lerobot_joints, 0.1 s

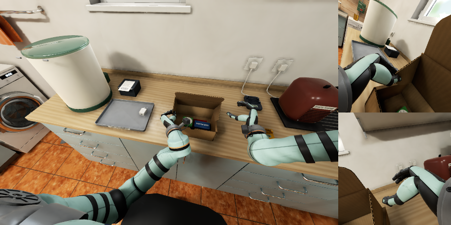R joints 93 61 -123 123 126 95 -12, 527 -168 190, 71 63 -33, 71 -62 34, 52, tips 12 7 104, 18 72 105, 3 71 105. L joints 15 -2 -34 106 -37 -91 167, 509 100 128, 95 -17 -27, -18 -98 0, 0, tips 11 -32 104, 18 -42 105, 3 -42 105. Torso joints 300. Base. Head 13 43. Camera 108 18 569, 66 16 -74, 22 -97 -2
{"right_j1.pos": 92.5, "right_j2.pos": 61.1, "right_j3.pos": -123.2, "right_j4.pos": 123.4, "right_j5.pos": 125.6, "right_j6.pos": 94.6, "right_j7.pos": -12.0, "right_grip.pos": 64, "right_thumb_x.pos": 12.3, "right_thumb_y.pos": 7.2, "right_thumb_z.pos": 104.2, "right_index_x.pos": 17.6, "right_index_y.pos": 71.5, "right_index_z.pos": 105.3, "right_middle_x.pos": 3.2, "right_middle_y.pos": 71.4, "right_middle_z.pos": 105.3, "left_j1.pos": 15.1, "left_j2.pos": -1.8, "left_j3.pos": -34.0, "left_j4.pos": 106.0, "left_j5.pos": -37.1, "left_j6.pos": -90.8, "left_j7.pos": 167.1, "left_grip.pos": 0, "left_thumb_x.pos": 11.4, "left_thumb_y.pos": -31.5, "left_thumb_z.pos": 104.0, "left_index_x.pos": 17.5, "left_index_y.pos": -41.7, "left_index_z.pos": 105.4, "left_middle_x.pos": 3.4, "left_middle_y.pos": -42.4, "left_middle_z.pos": 105.0, "t1.pos": 300.4, "forward.pos": 0.0, "left.pos": 0.0, "turn_left.pos": 0.0, "pan.pos": 12.9, "tilt.pos": 43.4}

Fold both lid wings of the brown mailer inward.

{"right_j1.pos": 94.5, "right_j2.pos": 63.7, "right_j3.pos": -124.3, "right_j4.pos": 120.8, "right_j5.pos": 120.2, "right_j6.pos": 89.1, "right_j7.pos": -11.4, "right_grip.pos": 64, "right_thumb_x.pos": 12.3, "right_thumb_y.pos": 7.2, "right_thumb_z.pos": 104.2, "right_index_x.pos": 17.7, "right_index_y.pos": 71.9, "right_index_z.pos": 105.2, "right_middle_x.pos": 3.2, "right_middle_y.pos": 71.5, "right_middle_z.pos": 105.3, "left_j1.pos": 16.0, "left_j2.pos": -2.0, "left_j3.pos": -34.7, "left_j4.pos": 104.3, "left_j5.pos": -37.6, "left_j6.pos": -93.0, "left_j7.pos": 170.5, "left_grip.pos": 0, "left_thumb_x.pos": 15.4, "left_thumb_y.pos": -52.4, "left_thumb_z.pos": 95.1, "left_index_x.pos": 15.9, "left_index_y.pos": -24.5, "left_index_z.pos": 96.6, "left_middle_x.pos": 3.3, "left_middle_y.pos": -39.7, "left_middle_z.pos": 103.7, "t1.pos": 300.8, "forward.pos": 0.0, "left.pos": 0.0, "turn_left.pos": 0.0, "pan.pos": 12.9, "tilt.pos": 43.4}
